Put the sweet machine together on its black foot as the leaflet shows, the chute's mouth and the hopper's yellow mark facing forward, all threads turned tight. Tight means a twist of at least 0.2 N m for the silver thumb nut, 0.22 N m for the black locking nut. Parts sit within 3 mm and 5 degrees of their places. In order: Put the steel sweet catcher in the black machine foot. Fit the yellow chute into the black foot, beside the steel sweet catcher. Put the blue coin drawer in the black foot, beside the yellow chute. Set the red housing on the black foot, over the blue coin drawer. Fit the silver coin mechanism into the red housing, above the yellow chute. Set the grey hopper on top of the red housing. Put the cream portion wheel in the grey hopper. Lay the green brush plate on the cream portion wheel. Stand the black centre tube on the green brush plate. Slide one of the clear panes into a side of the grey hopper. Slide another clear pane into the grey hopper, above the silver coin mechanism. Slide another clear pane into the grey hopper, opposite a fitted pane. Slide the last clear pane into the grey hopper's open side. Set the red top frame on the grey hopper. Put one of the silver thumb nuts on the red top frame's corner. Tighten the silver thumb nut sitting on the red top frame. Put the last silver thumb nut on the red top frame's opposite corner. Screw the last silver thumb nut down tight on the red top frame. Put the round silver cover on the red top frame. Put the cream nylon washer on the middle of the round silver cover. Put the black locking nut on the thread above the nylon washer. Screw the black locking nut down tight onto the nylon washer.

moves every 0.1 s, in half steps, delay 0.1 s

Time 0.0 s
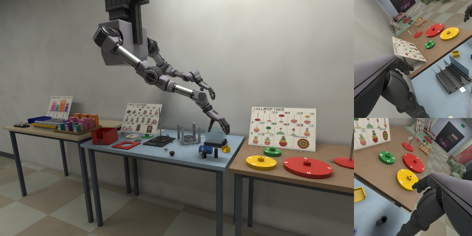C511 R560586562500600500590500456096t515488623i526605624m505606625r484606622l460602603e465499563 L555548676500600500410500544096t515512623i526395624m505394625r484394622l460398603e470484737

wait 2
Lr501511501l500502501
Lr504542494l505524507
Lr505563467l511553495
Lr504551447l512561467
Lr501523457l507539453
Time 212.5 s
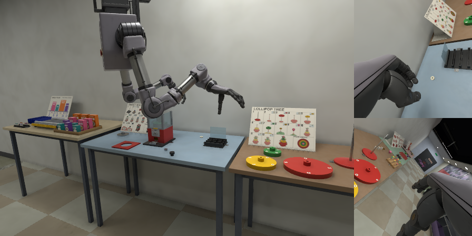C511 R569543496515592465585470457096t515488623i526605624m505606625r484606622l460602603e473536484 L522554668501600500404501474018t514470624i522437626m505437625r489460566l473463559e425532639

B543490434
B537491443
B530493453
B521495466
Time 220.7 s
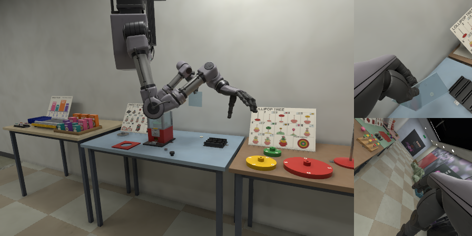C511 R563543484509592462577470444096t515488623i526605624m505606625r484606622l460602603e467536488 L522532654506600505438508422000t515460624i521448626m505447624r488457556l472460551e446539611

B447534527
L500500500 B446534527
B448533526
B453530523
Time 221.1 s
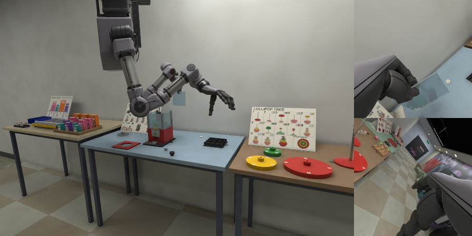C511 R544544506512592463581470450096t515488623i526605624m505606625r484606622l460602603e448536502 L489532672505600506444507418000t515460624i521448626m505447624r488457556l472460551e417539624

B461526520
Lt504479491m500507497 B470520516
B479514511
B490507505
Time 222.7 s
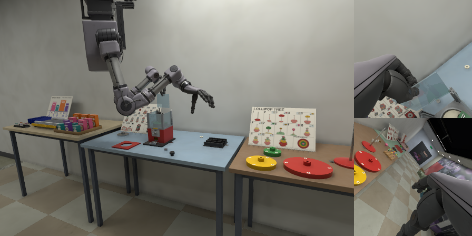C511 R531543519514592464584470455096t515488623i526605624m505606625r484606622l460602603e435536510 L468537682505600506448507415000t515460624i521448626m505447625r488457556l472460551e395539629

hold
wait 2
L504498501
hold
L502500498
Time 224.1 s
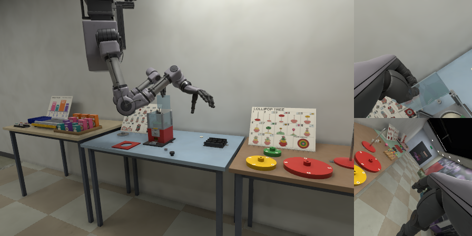C511 R531543519514592464584470455096t515488623i526605624m505606625r484606622l460602603e435536510 L468541682506599509458511410000t515460624i521448626m505447625r488457556l472460551e395538623

L500510500
hold
hold
L500500500
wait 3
L500502502t505479491i499515494
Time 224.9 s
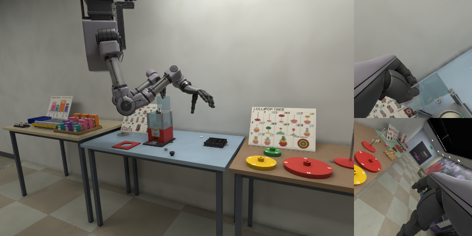C511 R531543519514592464584470455096t515488623i526605624m505606625r484606622l460602603e435536510 L468542682506599509458510410000t515460624i521448626m505447625r488457556l472460551e394539623

L500506502502500498500
L502508502
L500510500
L500508500
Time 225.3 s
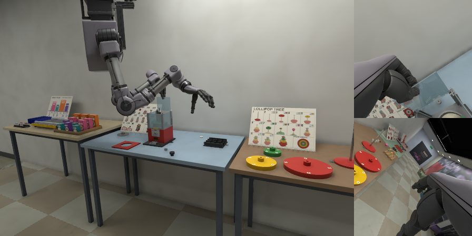C511 R531543519514592464584470455096t515488623i526605624m505606625r484606622l460602603e435536510 L469544682506599510458512410000t516460624i521448626m505447625r488457556l472460551e393539623

L500510500
L500510500
L500498498
hold
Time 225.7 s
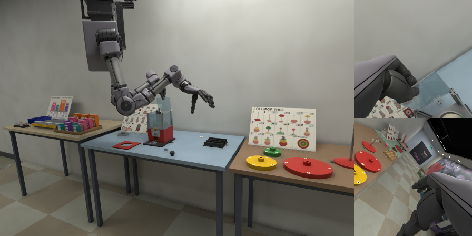C511 R531543519514592464584470455096t515488623i526605624m505606625r484606622l460602603e435536510 L468544682506599510458512410000t515460624i521448626m505447625r488457556l472460551e392539622

hold
hold
hold
L502500500
L502498500
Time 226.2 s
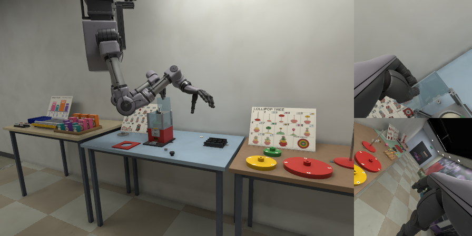C511 R531543519514592464584470455096t515488623i526605624m505606625r484606622l460602603e435536510 L469544682506599510458512410000t515460624i521448626m505447625r488457556l472460551e392539622

L502490500
L500486500
L500486500
L500490500
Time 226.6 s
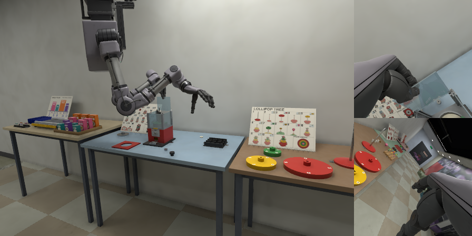C511 R531543519514592464584470455096t515488623i526605624m505606625r484606622l460602603e435536510 L469542682506599510458512410000t516460624i521448626m505447625r488457556l472460551e394539622

L500498500
L500504500
hold
L500502500
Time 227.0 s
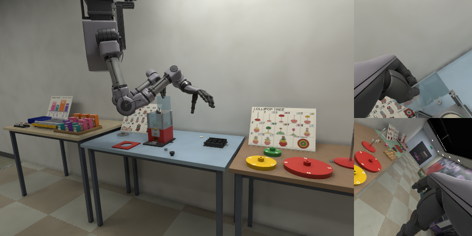C511 R531543519514592464584470455096t515488623i526605624m505606625r484606622l460602603e435536510 L469542682506599510458512410000t516460624i521448626m505447625r488457556l472460551e394539622

hold
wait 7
L498500500
hold
hold
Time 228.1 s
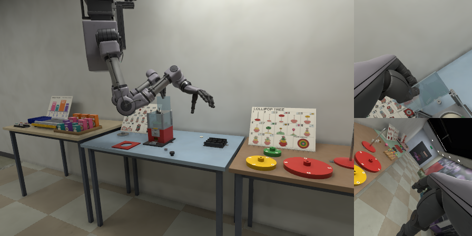C511 R531543519514592464584470455096t515488623i526605624m505606625r484606622l460602603e435536510 L468542682506599510458512410000t516460624i521448626m505447625r488457556l472460551e394539622

hold
Lt503479491i499515493
L500506500500502500500
L500510500
L498510502500502500500
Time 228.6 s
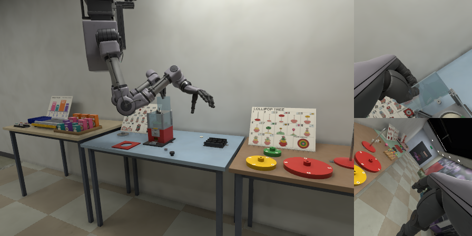C511 R531543519514592464584470455096t515488623i526605624m505606625r484606622l460602603e435536510 L468543682507599510457512410000t515460624i521448626m505447625r488457556l472460551e393539622

L500508500
L500510500
L500510500
L500498500
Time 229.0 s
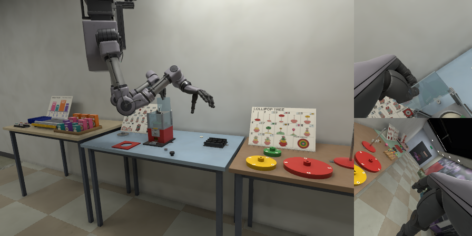C511 R531543519514592464584470455096t515488623i526605624m505606625r484606622l460602603e435536510 L468545683507599510457512410000t515460624i521448626m505447625r488457556l472460551e391539623

hold
L502498498
hold
hold
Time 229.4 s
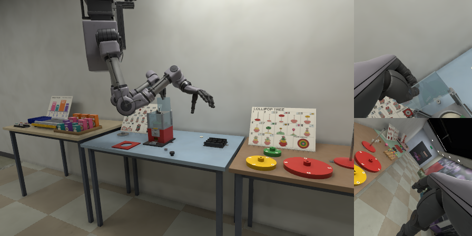C511 R531543519514592464584470455096t515488623i526605624m505606625r484606622l460602603e435536510 L468544682507599510457512410000t515460624i521448626m505447625r488457556l472460551e392539623

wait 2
L500504500
L500508500
L500512500
L500498498
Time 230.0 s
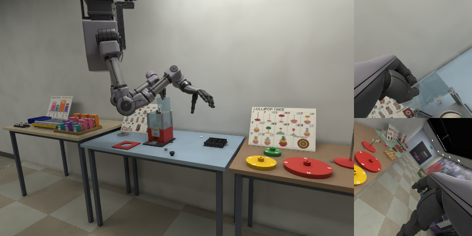C511 R531543519514592464584470455096t515488623i526605624m505606625r484606622l460602603e435536510 L468545683507599510457512410000t514460624i521448626m505447625r488457556l472460551e391539623

L502496498
hold
hold
hold
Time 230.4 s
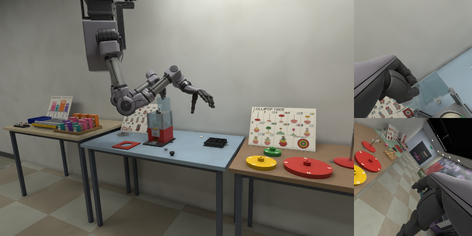C511 R531543519514592464584470455096t515488623i526605624m505606625r484606622l460602603e435536510 L468545682507599510457512410000t515460624i521448626m505447625r488457556l472460551e392539623

hold
L500502500
L500504500
L500508498502500500500
L500512498
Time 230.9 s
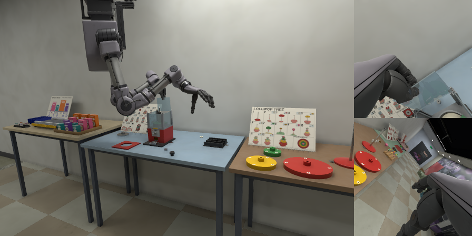C511 R531543519514592464584470455096t515488623i526605624m505606625r484606622l460602603e435536510 L468545683507599511457513411000t514460624i521448626m505447625r488457556l472460551e391539622

L501512496
L502498498t505480492m500508496
hold
hold
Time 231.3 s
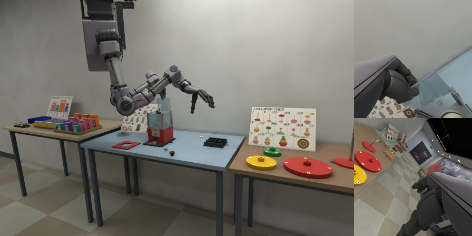C511 R531543519514592464584470455096t515488623i526605624m505606625r484606622l460602603e435536510 L468545682507599511457513411000t515460624i521448626m505447625r488457556l472460551e391539622

hold
hold
hold
L500494498
L500488498
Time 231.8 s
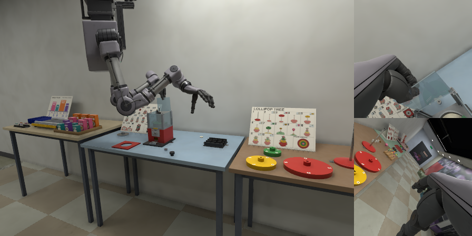C511 R531543519514592464584470455096t515488623i526605624m505606625r484606622l460602603e435536510 L468544682506599511457512411000t515460624i521448626m505447625r488457556l472460551e392539622

L502486500
L500488500
L500498500
L500504500
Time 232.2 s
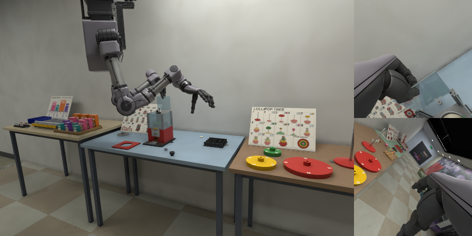C511 R531543519514592464584470455096t515488623i526605624m505606625r484606622l460602603e435536510 L468543682507599511457512411000t515460624i521448626m505447625r488457556l472460551e393539622

hold
L500502500
hold
hold
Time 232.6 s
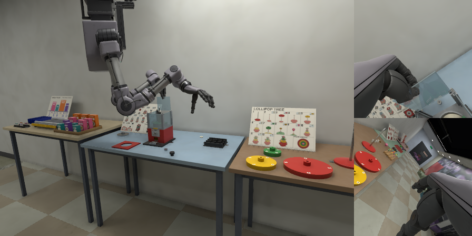C511 R531543519514592464584470455096t515488623i526605624m505606625r484606622l460602603e435536510 L468543682507599511457512411000t515460624i521448626m505447625r488457556l472460551e393539622

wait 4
L498500502
L498502502
L498504500
L498504500
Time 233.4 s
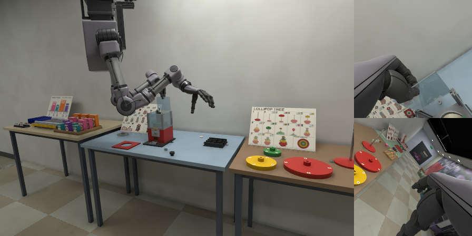C511 R531543519514592464584470455096t515488623i526605624m505606625r484606622l460602603e435536510 L468544682507599511457512411000t515460624i521448626m505447625r488457556l472460551e392539622

hold
L500500502
hold
hold
hold
